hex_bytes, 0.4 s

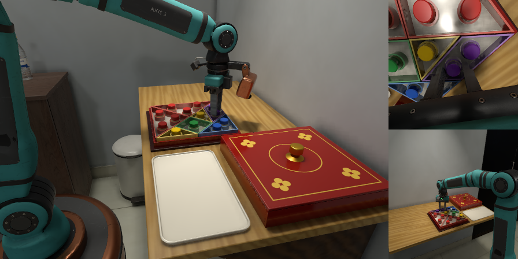R 71 318 753, -1 100 0, 39 0 92, 33. Camera 366, 0 46 89, 100 0 0

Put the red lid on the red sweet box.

7AA7C066A7F87FA80EB2F
